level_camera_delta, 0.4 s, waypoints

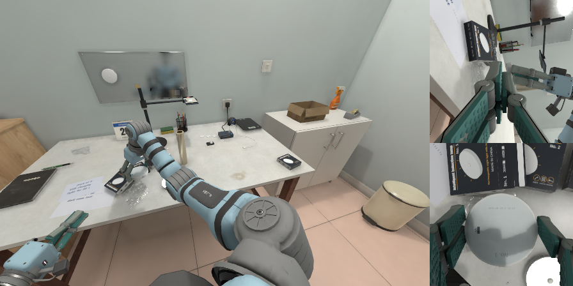R -340 438 465, -35 93 11, 51 8 86, 81. L -443 446 264, 5 6 100, 18 -98 5, 0. Camera 535, 0 53 85, 100 0 0

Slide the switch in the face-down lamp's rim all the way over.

R467494458489551498490 L500493497492502500501
